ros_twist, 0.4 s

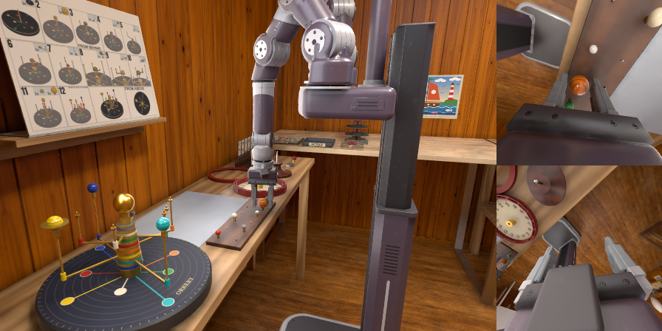R 177 -447 297, 0 0 -100, -47 -88 0, 94. L 265 71 36, 0 0 -100, 98 17 0, 44. Base. Camera -37 1040 426, 33 -91 -24, -94 -34 0

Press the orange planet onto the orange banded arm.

right_twist: {linear: {x: 0.000, y: 0.001, z: 0.000}, angular: {x: 0.00, y: 0.00, z: 0.00}}
right_gripper: {position: 0.094}
left_twist: {linear: {x: 0.000, y: 0.000, z: -0.002}, angular: {x: 0.01, y: -0.02, z: 0.00}}
left_gripper: {position: 0.004}
cmd_vel: {linear: {x: 0.000, y: 0.000}, angular: {z: 0.000}}
